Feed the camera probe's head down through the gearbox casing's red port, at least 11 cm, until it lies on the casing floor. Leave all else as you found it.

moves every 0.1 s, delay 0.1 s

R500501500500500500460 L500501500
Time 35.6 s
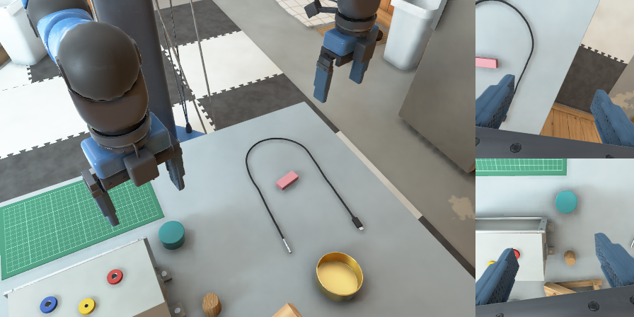C548 R469610329500600500581500559094e429575395 L553617403500600500581500559094e512580468

R500501500500491500460
R500501500500478500460
R500501500500465500460
R500501500500455500460
R500501500500450500467
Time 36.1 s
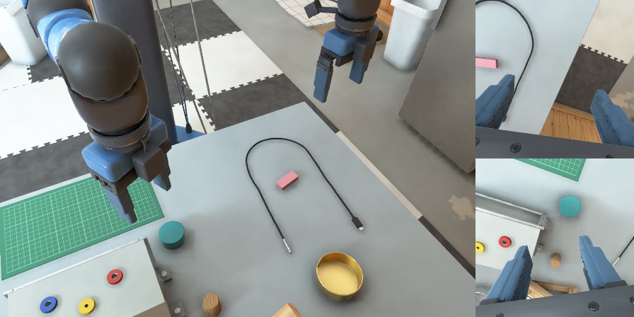C548 R469610329500600500533500594052e429575395 L553617403500600500581500559094e512580468

R500501500500448500500
R500501500500448500500
R500501500500448500500
R500501500500448500500
R500501500500449500500
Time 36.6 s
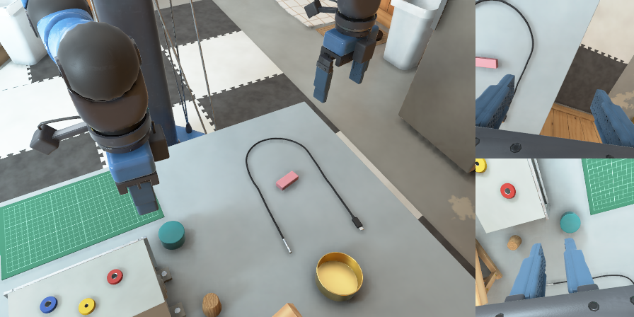C548 R469610329500600500438500579026e429575395 L553616403500600500581500559094e512580468

R507505506500458500500
R517513517500471500500
R524518523500480500500
R525518525500483500500
R525517525500483500500
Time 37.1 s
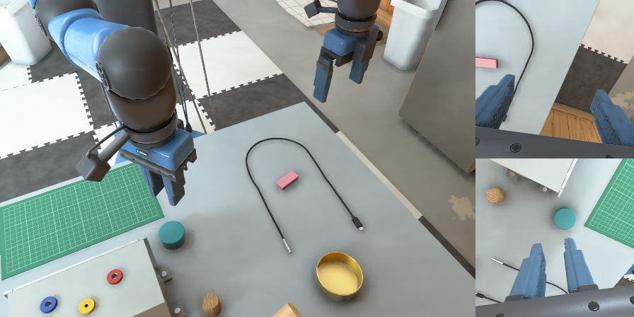C548 R479617339499600500408499539026e431577400 L553617403500600500581500559094e512580468

R525518524500483499500
R525519524500483499500
R524518524500483500500
R525517524500483500500
R525518524500483499500
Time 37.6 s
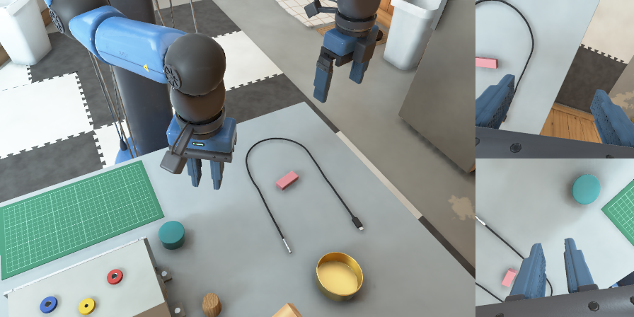C548 R492626351499600500400499510026e435578406 L553616403500600500581500559094e512580468

R524519523500483499500
R523520523500483500500
R522522522500483500500
R521524520500483499500
R519524518500484499500
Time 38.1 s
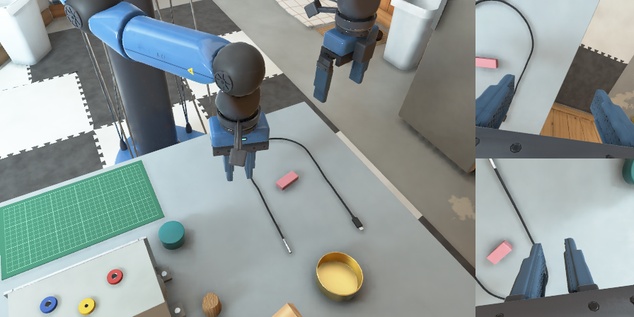C548 R505638364500600500403500477026e440577410 L553616403500600500581500559094e512580468

R517524516500485500500
R513521513500488500500
R510516509500491499500
R506510505500495499500
hold
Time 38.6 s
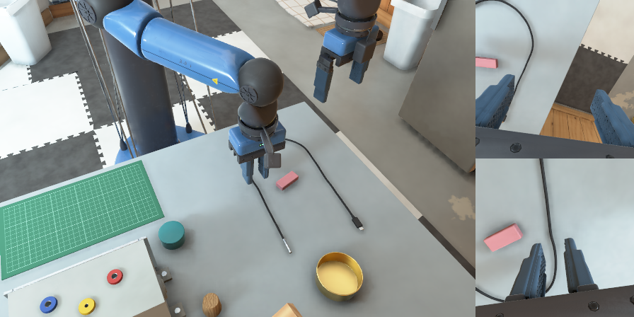C548 R511647370500600500410500457026e444576411 L554617403500600500581500559094e512580468

R500502500
R500502500500500500500
hold
R501507500
R502517500
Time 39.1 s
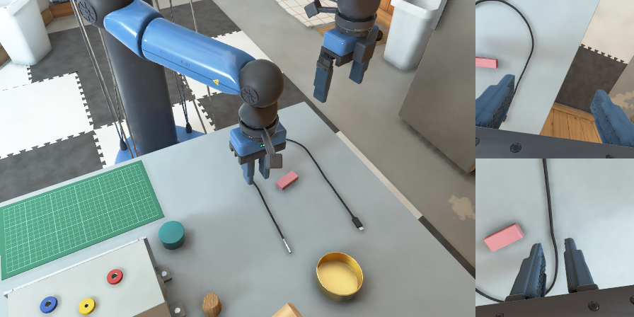C548 R511649370500600500410500457026e444576411 L553616403500600500581500559094e512580468

R503521499500499500500
R502517499
R501512500
R501507500
R500504499500500500474
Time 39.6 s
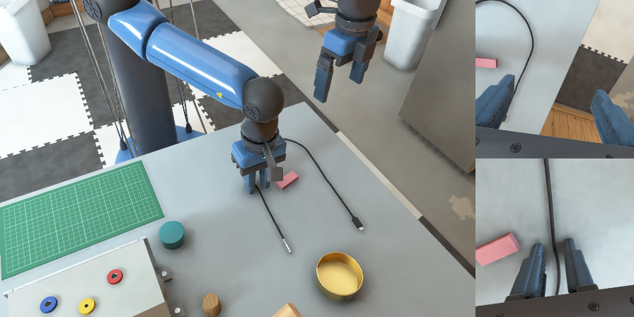C548 R512655370500600500410500456025e447574409 L553616403500600500581500559094e512580468

hold
hold
hold
hold
hold
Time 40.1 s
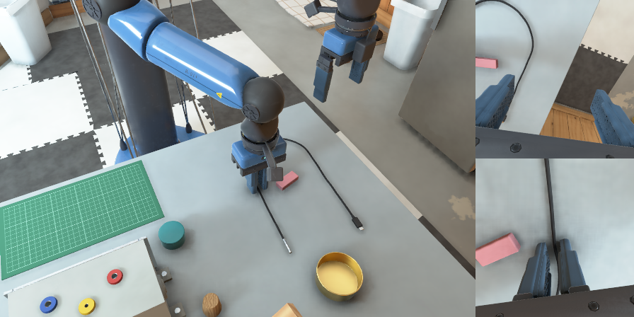C548 R512655370500600500410500456004e447573409 L553616403500600500581500559094e512580468

R499504500
hold
hold
R499495499502502499500
R498486498504504498500
R499478496508508497500
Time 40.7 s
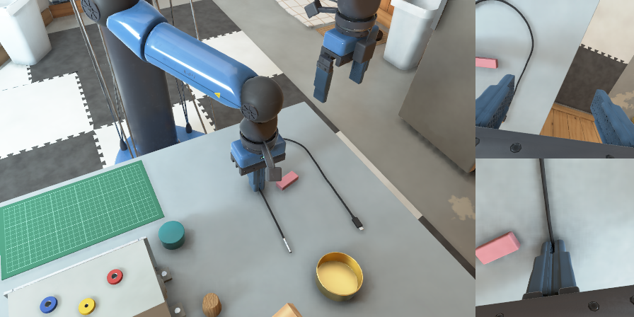C548 R512652370502600503409503459003e445575409 L554617403500600500581500559094e512580468

R498476496512511496500
R497475494513511495500
R497476494513511495500
R498476494513512495500
R498476494513512495500
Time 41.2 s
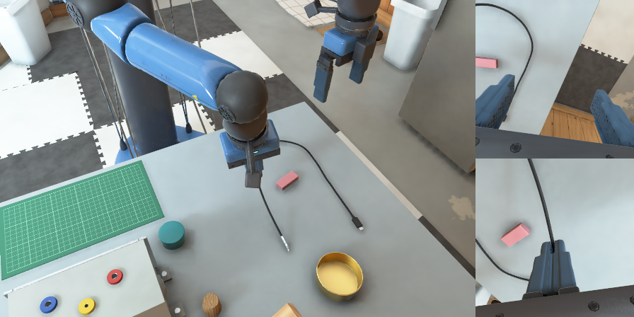C548 R510638367514596524403519483003e441575404 L553616403500600500581500559094e512580468

R498476494514511495500
R498476494514511495500
R498476494513512495500
R498476493513512495500
R498476493513512495500
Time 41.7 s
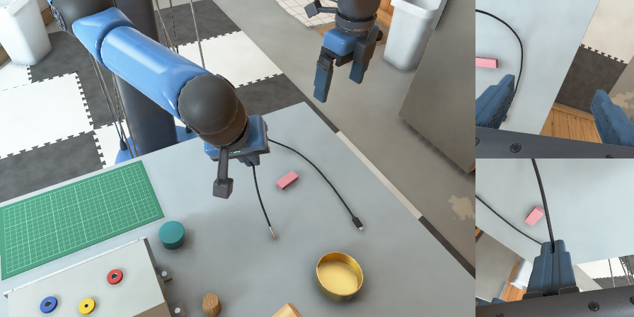C548 R509622363533584544406530514003e438574398 L553617403500600500581500559094e512580468

R498475493513512495500
R498475493513511495500
R497475491513511495500
R495476490513512495500
R494476488513513494500
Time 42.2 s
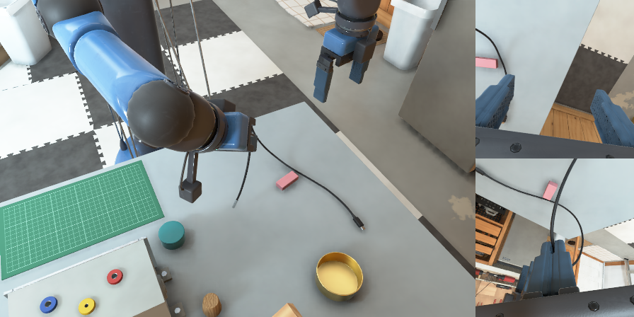C548 R507609359550569553414532540003e433573394 L553617403500600500581500559094e512580468

R491475486512513494500
R489474484511513495500
R486474482511513495500
R483475479511513495500
R478475475510514495500
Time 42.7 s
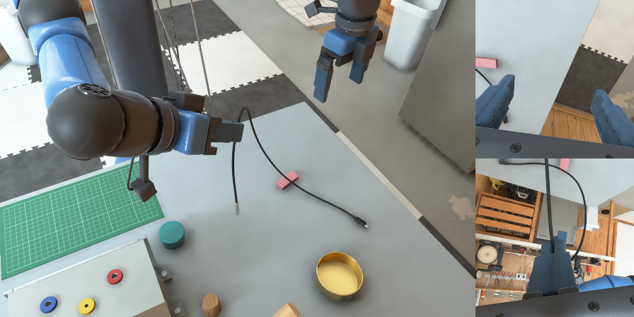C548 R500594349569552550431528567003e425574392 L553617403500600500581500559094e512580468

R474475471510515495500 L498501499
R472476469510515495500 L491502494497503499500
R470478468509515495500 L481503487494506499500
R468482467509514495500 L470504480492509499500
R467487466510514495500 L461504474489512498500
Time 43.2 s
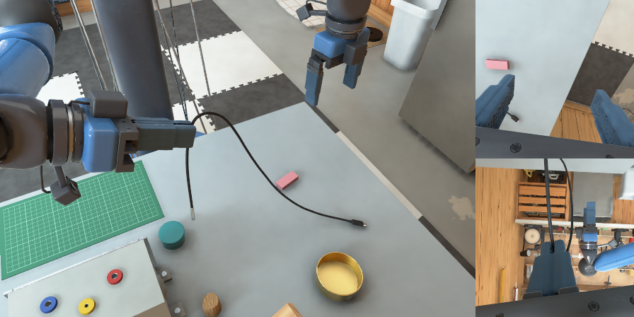C548 R484581332586536536456519587003e416574388 L545617398501600492586503552094e508582470

R465492464510515496500 L457505471488513498500
R464496464510514496500 L457505471487513498500
R466500466510513496500 L457505471487514498500
R470502470508511497500 L457504471487514498500
R477502476506508498500 L458504471487513499500
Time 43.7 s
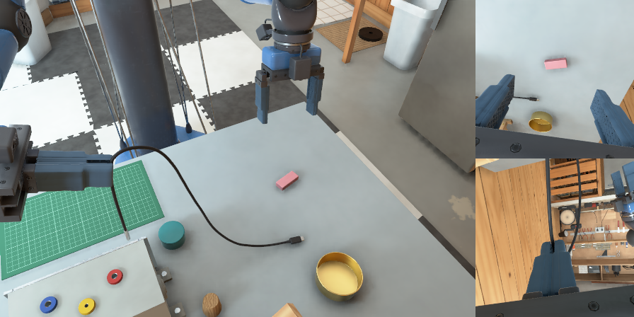C548 R464578313595524518480504598003e407571382 L521619382500595468596509526094e499584475

R484503483505506499500 L457504471487513499500
R492505491 L456505472488514498500
R498508498 L457504472488514498500
R500509500500501500500 L457503471487513498500
R500508500 L456503471487513499500
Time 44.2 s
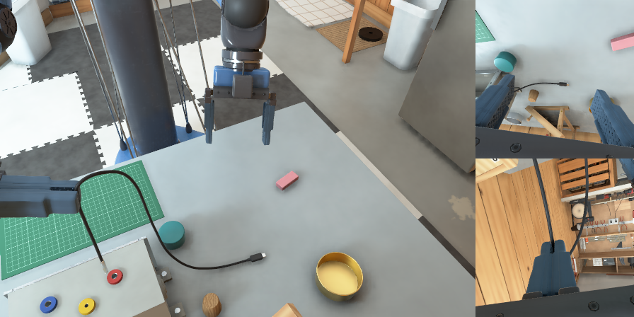C548 R460581309597522514486500599003e405570381 L497621366493585448600508499094e495585475

R500507500 L456504472487514499500
R500506500 L456503473487514498500
R500505500 L460503474488512498500
R500505500 L465502477490511499500
R500504500 L472502483492509499500
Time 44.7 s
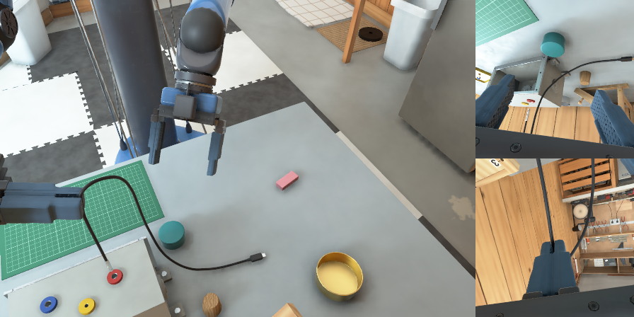C548 R460584309597522514486500599003e405570381 L472622351480572433596502472094e491583470

R500503500 L480502487494506499500
R500503500 L490502493497503500500
R500503500
hold
hold
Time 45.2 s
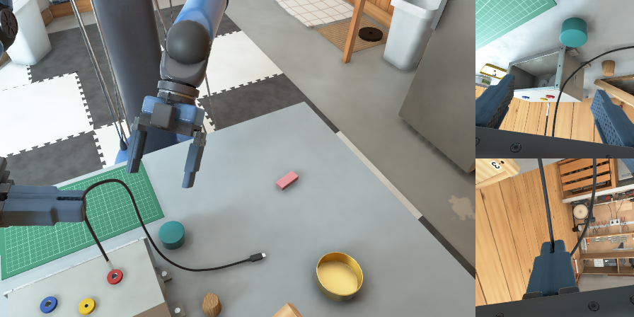C548 R460585309597522514486500599003e405570381 L468622349477569431595500468094e490583468

hold
L500501500
hold
R500502499 L500502500
hold
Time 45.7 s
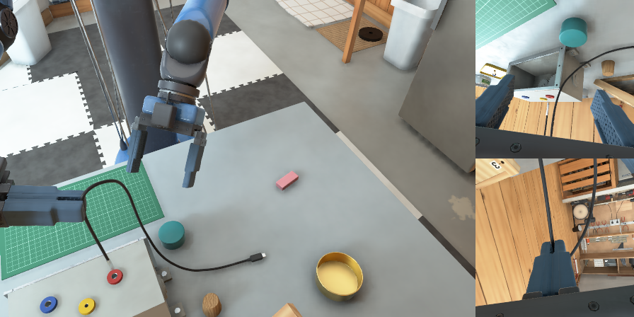C548 R460585309597522514486500599003e405570381 L468622349477569431595500469094e490583468

hold
hold
R500502497
R500503494
R499504494
R499504495
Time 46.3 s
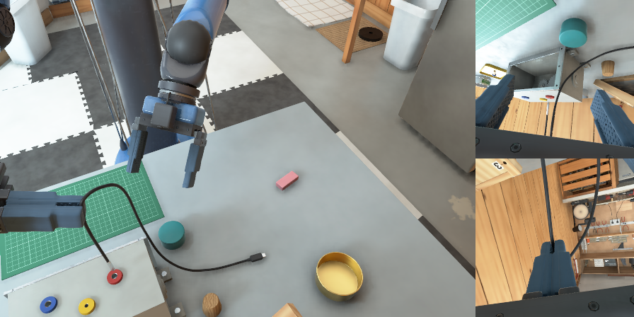C548 R460586307597522514486500599003e405569379 L469622349477569431595500469094e490583468

R500503497
R500503500
R500504502
R500503503
R500502502
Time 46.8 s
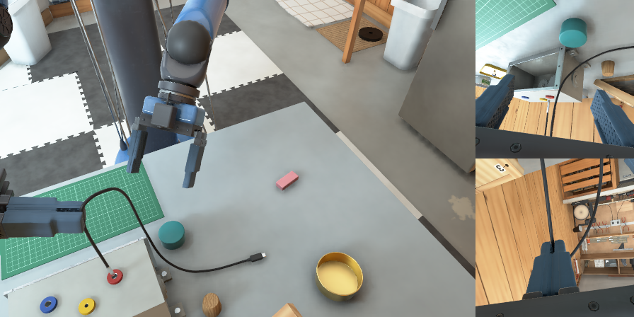C548 R460587307597522513486500599003e405569379 L469622349477569431595500469094e490583468

hold
hold
R501501500
R501502501
R501503501
hold
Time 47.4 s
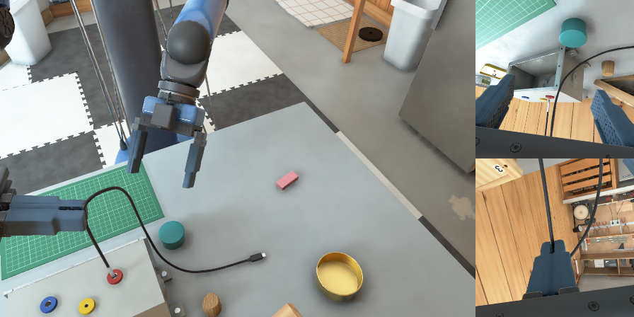C548 R460587308597522514486500599003e405569379 L469622349477569431595500469094e490583468

R500502500
hold
R499504499
R500505499
R500505500
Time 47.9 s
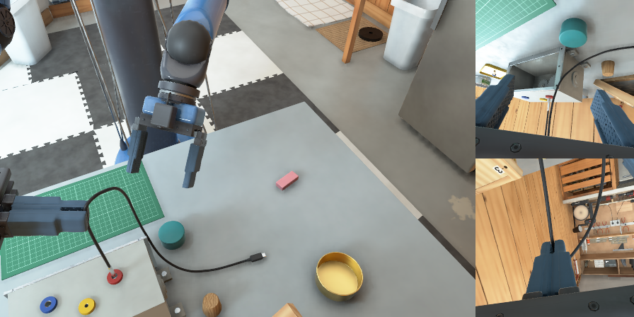C548 R460588308597522514486500599003e405569379 L469622349477569431595500469094e490583468

R500506500
R500508500
R500509499
hold
hold
